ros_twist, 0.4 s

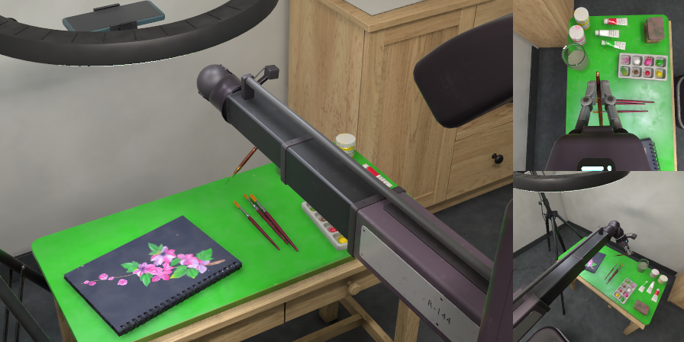R 905 -101 777, 3 -67 -74, -100 -5 0, 5. Camera -369 629 1690, 72 -39 -57, -48 -87 -1

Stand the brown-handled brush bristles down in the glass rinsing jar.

twist: {linear: {x: 0.097, y: -0.177, z: 0.101}, angular: {x: -0.68, y: -0.03, z: -0.01}}
gripper: {position: 0.000}
